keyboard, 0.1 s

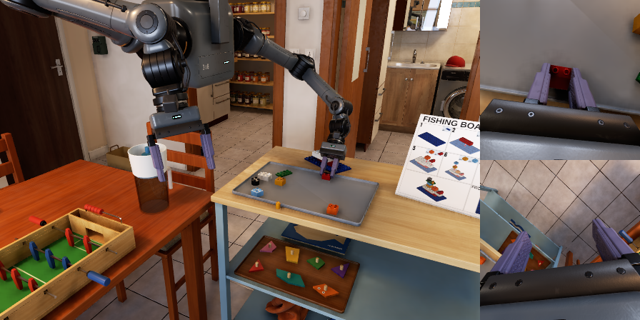R -116 283 645, 18 95 -25, -92 8 -38, 94. L 332 566 1224, -33 74 -59, -87 0 48, 31. Base. Camera 591, -1 38 93, 100 2 0

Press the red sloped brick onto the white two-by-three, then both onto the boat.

L> a1 r6 w1 q1 x31
